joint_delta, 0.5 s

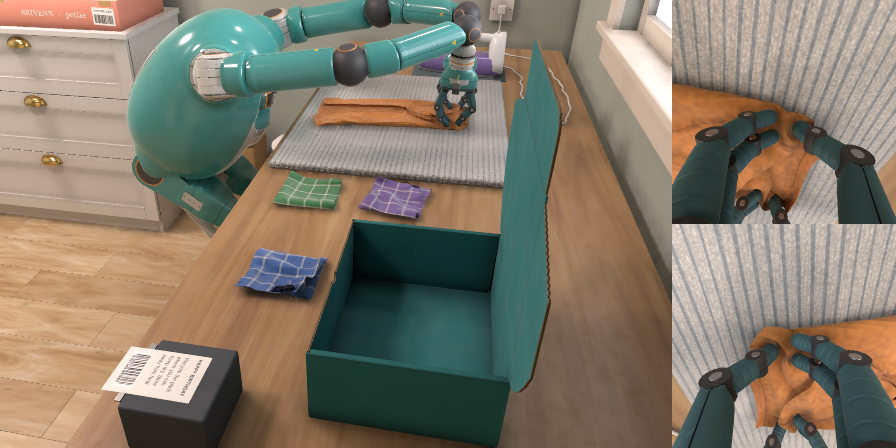R joints 131 32 -69 39 92 -100 -142, 680 -56 801, -4 7 -100, -100 1 4, 12, tips 0 -14 146, 12 15 146, -12 15 147. L joints 135 39 -85 46 -73 93 48, 677 79 800, -4 -9 -100, 98 18 -5, 14, tips 0 17 145, 12 -15 146, -12 -12 147. Torso joints 232. Base. Camera 700 -1541 1382, -19 83 -53, 98 22 0

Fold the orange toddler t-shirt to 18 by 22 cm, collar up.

R499520479542524510523488t500510499i500492500m500491499 L498513501533501495519486t500491500i500508500m500510500 B500500500
